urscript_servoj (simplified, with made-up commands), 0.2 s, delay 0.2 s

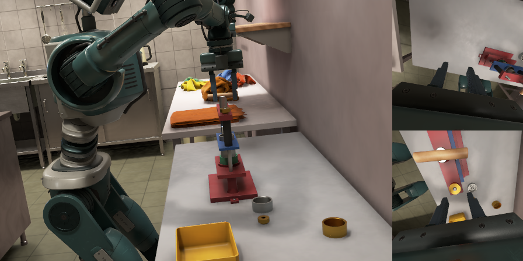R joints 120 31 -106 111 -66 82 168, 386 -90 297, 0 -1 -100, 100 -5 0, 42. L joints 134 54 -118 100 -65 96 -140, 436 293 366, 0 0 -100, 0 -100 0, 42. Torso joints 394. Base. Camera 320 -1335 496, -2 97 -22, 99 -1 -11
right: servoj([2.0967, 0.5370, -1.8526, 1.9457, -1.1538, 1.4301, 2.9381])
right: rq_move(158)
left: servoj([2.3355, 0.9509, -2.0521, 1.7386, -1.1296, 1.6668, -2.4383])
left: rq_move(157)
set_torso([0.394])
set_base([0.000, 0.000, 0.0000])

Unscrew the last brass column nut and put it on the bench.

right: servoj([2.3231, 0.3826, -2.1787, 1.9592, -0.9746, 1.1318, 3.0028])
left: servoj([2.3351, 0.9459, -2.0509, 1.7338, -1.1271, 1.6682, -2.4384])
set_torso([0.393])
set_base([0.000, 0.000, -0.0001])
